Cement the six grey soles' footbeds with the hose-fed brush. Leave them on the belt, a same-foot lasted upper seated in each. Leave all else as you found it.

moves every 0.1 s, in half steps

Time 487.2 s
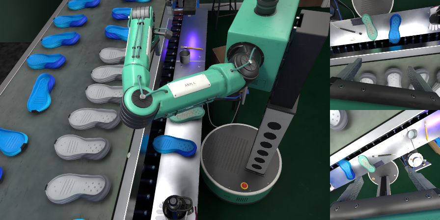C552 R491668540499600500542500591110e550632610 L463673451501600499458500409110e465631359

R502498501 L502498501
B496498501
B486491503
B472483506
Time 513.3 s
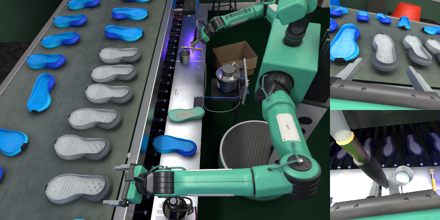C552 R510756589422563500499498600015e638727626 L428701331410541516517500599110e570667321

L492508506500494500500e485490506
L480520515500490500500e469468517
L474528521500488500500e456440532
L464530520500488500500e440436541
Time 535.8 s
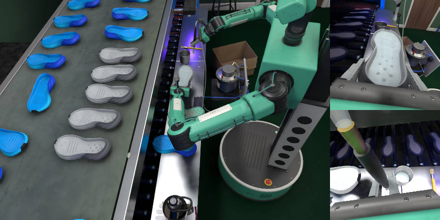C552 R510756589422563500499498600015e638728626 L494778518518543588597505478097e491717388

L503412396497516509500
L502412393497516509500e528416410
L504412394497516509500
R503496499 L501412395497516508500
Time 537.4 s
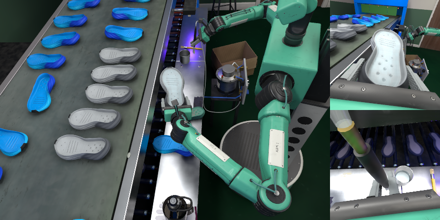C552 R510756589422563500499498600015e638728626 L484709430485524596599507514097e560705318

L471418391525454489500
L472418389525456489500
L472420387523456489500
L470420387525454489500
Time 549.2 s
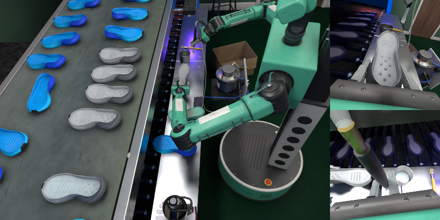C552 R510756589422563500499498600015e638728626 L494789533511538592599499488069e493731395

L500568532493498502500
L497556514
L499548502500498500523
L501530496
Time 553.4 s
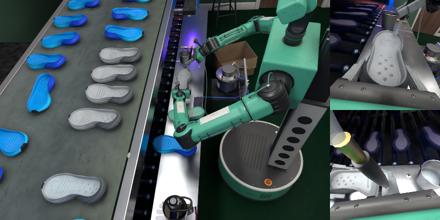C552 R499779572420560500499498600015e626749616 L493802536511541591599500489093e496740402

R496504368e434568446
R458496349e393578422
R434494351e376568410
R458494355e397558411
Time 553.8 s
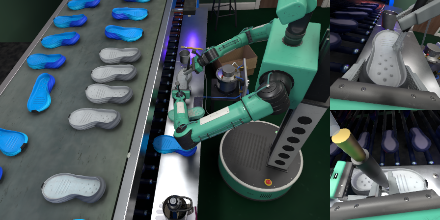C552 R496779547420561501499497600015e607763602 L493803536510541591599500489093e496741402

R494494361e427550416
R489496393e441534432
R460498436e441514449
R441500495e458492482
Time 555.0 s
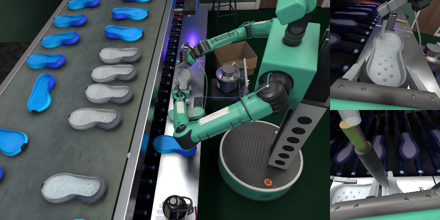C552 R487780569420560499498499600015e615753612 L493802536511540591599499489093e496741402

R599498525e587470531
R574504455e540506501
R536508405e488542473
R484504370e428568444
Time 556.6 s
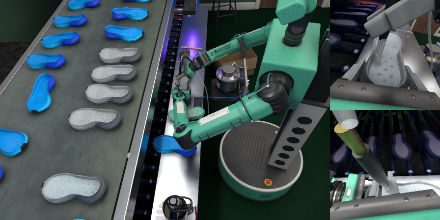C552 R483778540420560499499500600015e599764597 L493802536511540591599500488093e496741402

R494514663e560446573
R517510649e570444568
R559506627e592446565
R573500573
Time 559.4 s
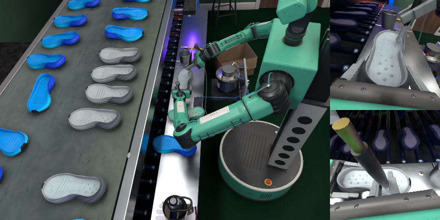C552 R500780559420560501499497600015e617759608 L494802536511541590599500488097e495740402

R448496339e386568401 L499498497502500501500
R476496353e413556408 L500498500
R500496374e442544421
R487500420e455524445
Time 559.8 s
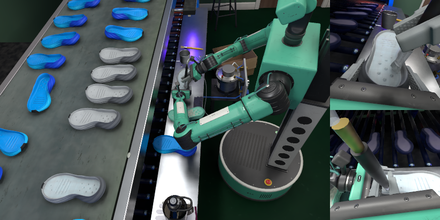C552 R492778527420560502500497600015e599770590 L494803536511540591599499488097e496741402

R461502470e463504473
R462504538e494484517
R483508594e535472554
R515512638e575460584
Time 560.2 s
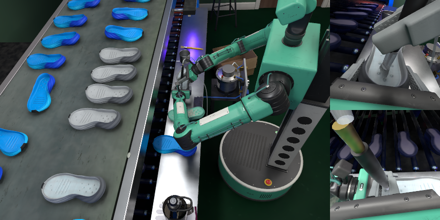C552 R486778528421561500499499600015e597768592 L493803536511540591599499488097e496741402

R540514657e599450594
R546514665e606440592
R540504659e591430581
R524454622e554426566
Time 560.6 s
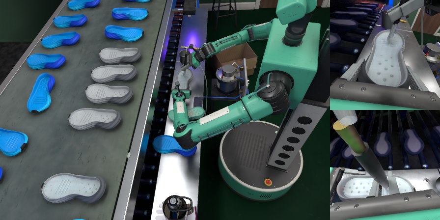C552 R493780562420560499499499600015e617757610 L493803536511541591599500488097e496740402

R511404573e515430549
R505416529
hold
R503494499
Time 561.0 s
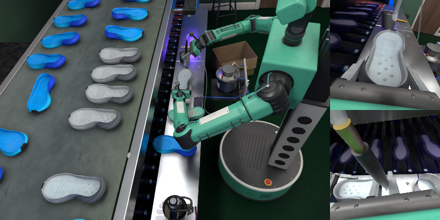C552 R494767572421561500499498600015e619747617 L493803536511541591599500488097e496741402

hold
hold
hold
hold
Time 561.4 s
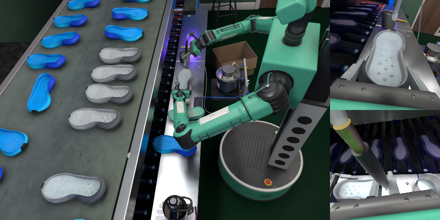C552 R494767572420561500499498600015e619747617 L493803536511541591599500488097e496741402

R508528490
R513558479
R514568477
R508556477
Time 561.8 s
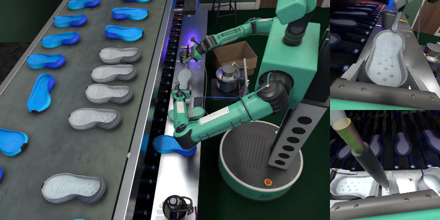C552 R496776570420560500499498600015e621752614 L493803536511541591599500488097e496741402

R493534445
R482512422
R496502475 L501498498
R516502547e529470527 L501498498
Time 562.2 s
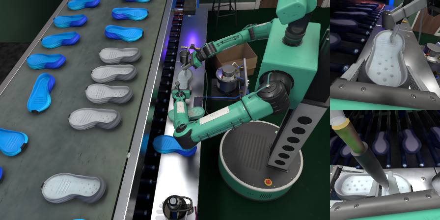C552 R494780560420560501499498600015e617758609 L493803536511541591599500488097e496741402

R518492559
R508476522
R499452504
R498438512
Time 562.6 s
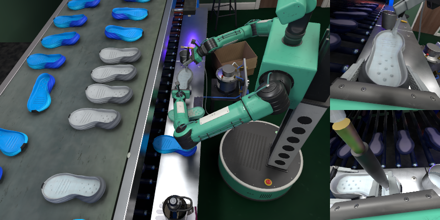C552 R496776568420561500499498600015e620752614 L493803536511541591599500488097e496741402

R499442523
R501458523
R501476515
hold
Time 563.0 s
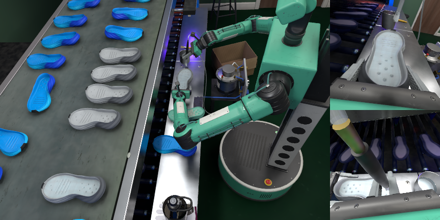C552 R496767572420561500499498600015e620747617 L493803536511541591599500488097e496740402

hold
hold
hold
R525480525 L501498498500500500490
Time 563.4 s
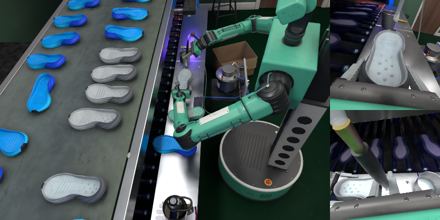C552 R496767572420561500499498600015e620747617 L493803536511541591599500488097e496741402

R549462554 L501496498
R564450572 L503488499
R563452570 L503476497
R544464551 L502448488502502501500
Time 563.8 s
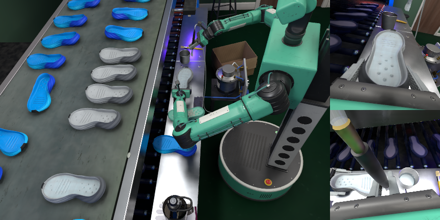C552 R508758587420560500499498600015e635735624 L494800536511541591599500488097e495738402

R525478525 L501420477506504502500
R510488508 L501402460508506501500
R504494501 L501396448510506501500
L501390435512508502500
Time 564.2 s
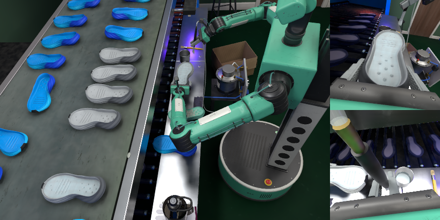C552 R510756589420561500499498600015e640730625 L493783529513537592599501485097e492727391

L504386425516510503500
L503386421515512505500e525466407
L504386419515512505500e529466413
L503386421516512503500e534470418
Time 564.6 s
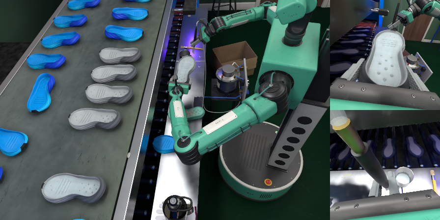C552 R510756589420560500499498600015e640730625 L494759513519528594597506478097e497719372

L503386421516510503500
L501386420516510503500
L501386420514510503500
L501386420514510503500
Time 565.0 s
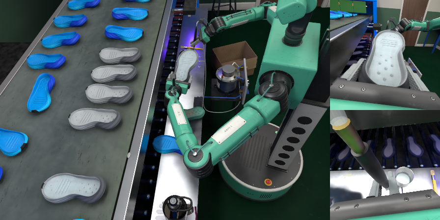C552 R510756589420561500499498600015e640730625 L494733495526519595595511472097e506712356

L501386420514510503500
L496392418513502504500
L485400413508490507500
L472412406502476507500
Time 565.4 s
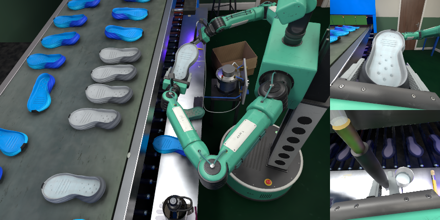C552 R510756589420561500499498600015e640730625 L492712477523513596595517475097e517706342

L461420403497464508500
L452428397493452508500
L445434393490444509500
L442436390489440509500
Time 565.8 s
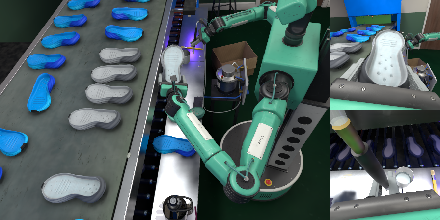C552 R510756589420561500499498600015e640730625 L481698455487520597597522509097e538697327

L441436387489438509500
L439438387489438509500e574494468
L441436385490438509500e560500478
L442436384489438509500
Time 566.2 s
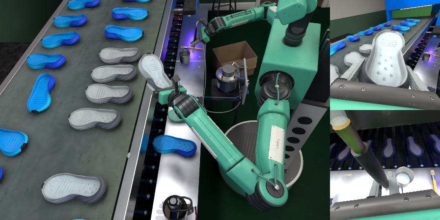C552 R510756589420561500499498600015e639730625 L468685431445525579582531547097e555696320

L443438382489438509500
L440444383491438508500
L439454387494440506500
L433478397497446501500
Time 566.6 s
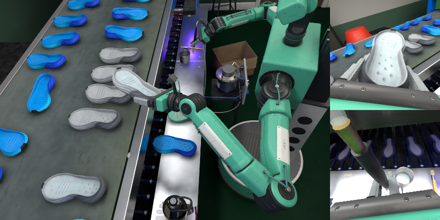C552 R510756589420561500499498600015e639730625 L457675410418526551558538572097e560695318

L427506410504454495500
L418538424512462489500
L410562434519466487500
L408578442522470484500
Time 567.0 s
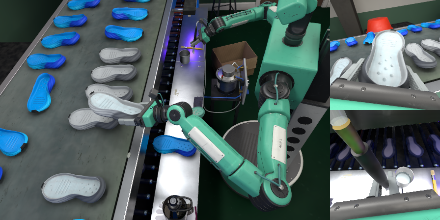C552 R510756589420561500499498600015e639730625 L440681393408529527535529589097e557694319

L406584445525472483500
L408586448525472483500
L411586451524472485500
L417584459520476485500
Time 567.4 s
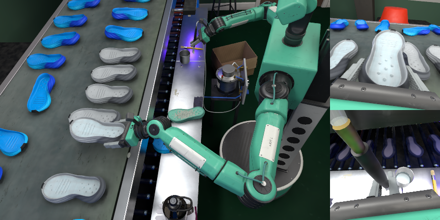C552 R510756589420561500499498600015e639730625 L419700380408536512516508598097e548695322

L425580471516482489500
L438572483511488491500
L450564492506492494500
L464552501
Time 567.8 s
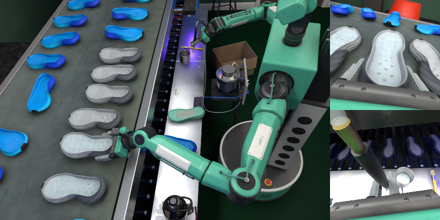C552 R510756588420561500499498600015e639730625 L407712376409541508509500600097e539698326

L475544504500500500514
L488528504
L497516501500500500500
hold
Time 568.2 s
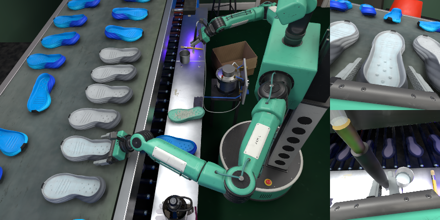C552 R510756588420561500499498600015e640730625 L403720377409541507508500600110e536700328

hold
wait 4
L503498503
hold
L503496503
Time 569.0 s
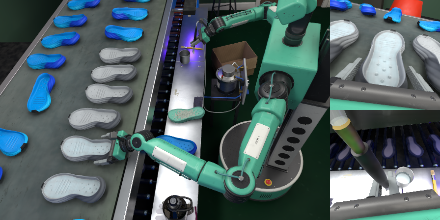C552 R510756589420561500499498600015e640730625 L403720377409541508508500600110e536700328

L504496501
hold
hold
L526476498
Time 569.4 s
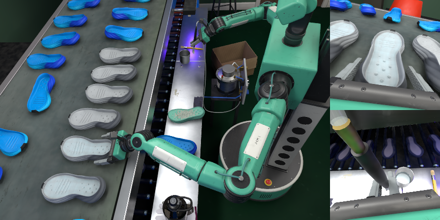C552 R510756589420561500499498600015e639730625 L404719377409541508508500600110e536700328

L549454498
L568436504
L570438519500502500500
L561448550500504500500
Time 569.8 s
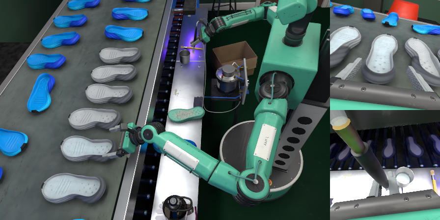C552 R510756588420561500499498600015e640730625 L417707379409541508509500600110e544697324

L550462578500506500500
L543472605500506500500
L538480620500506500500
Re498502499 L534484619500508500500e443504532
